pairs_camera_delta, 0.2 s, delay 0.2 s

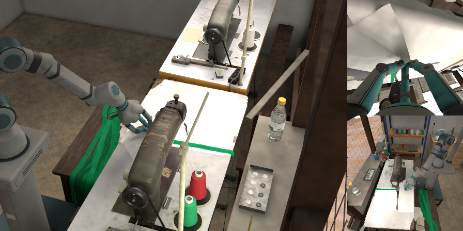R -120 52 2085, 52 52 68, 45 -84 29, 0, tips 0 -9 180, 8 7 180, -8 4 180. Camera 1454, 1 -75 -66

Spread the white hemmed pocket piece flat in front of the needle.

position x=+0 y=+0 z=+0 grip=+22 thumb thumb_x=+0 thumb_y=-14 thumb_z=+0 index index_x=+12 index_y=+5 index_z=-2 middle middle_x=-12 middle_y=+7 middle_z=-2
